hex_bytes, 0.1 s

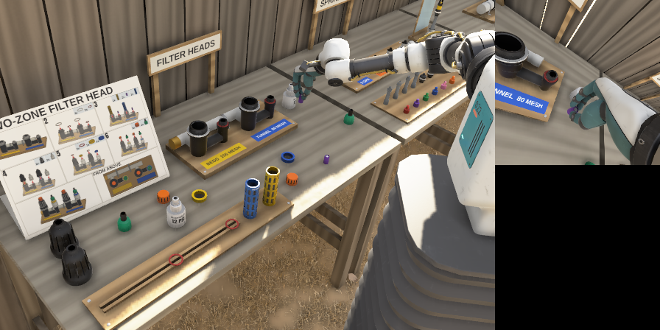R 234 877 1406, 0 100 0, -55 0 83, 7, tips 15 33 124, 24 54 126, 6 57 125, -9 40 58, -21 40 53. Base. Camera 987, 4 65 76, 100 -6 0

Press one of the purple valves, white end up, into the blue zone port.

8E488D788800800800FFF800800800800800800800800800800800800800800800800800800
